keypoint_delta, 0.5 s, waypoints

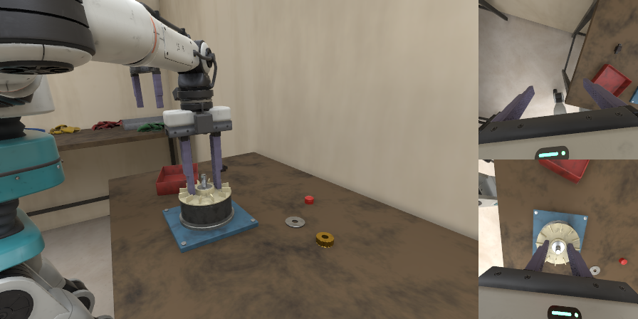R -86 205 496, 0 100 1, 90 0 44, 48. L -351 53 968, 0 100 0, 78 0 -63, 128. Base. Camera 292, -1 29 96, 100 5 0

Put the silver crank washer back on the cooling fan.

R500484500500500500500501500 L500500500 B500500500
